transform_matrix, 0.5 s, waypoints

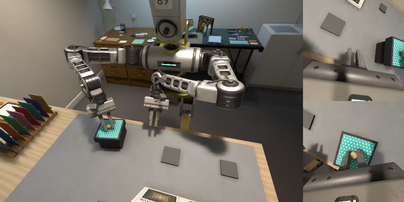R 438 -213 115, 29 24 -93, 64 -77 0, 20. L 363 -26 94, 62 -3 -78, 17 -97 17, 14. Base. Camera 771 114 634, -70 -24 -68, -26 96 -7
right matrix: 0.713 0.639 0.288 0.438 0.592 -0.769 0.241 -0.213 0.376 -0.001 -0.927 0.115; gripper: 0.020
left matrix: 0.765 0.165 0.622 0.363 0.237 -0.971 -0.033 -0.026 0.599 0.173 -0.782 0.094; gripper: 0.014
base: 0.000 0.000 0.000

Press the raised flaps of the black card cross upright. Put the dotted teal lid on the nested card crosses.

right matrix: 0.713 0.639 0.289 0.438 0.592 -0.769 0.241 -0.213 0.376 -0.001 -0.927 0.115; gripper: 0.038
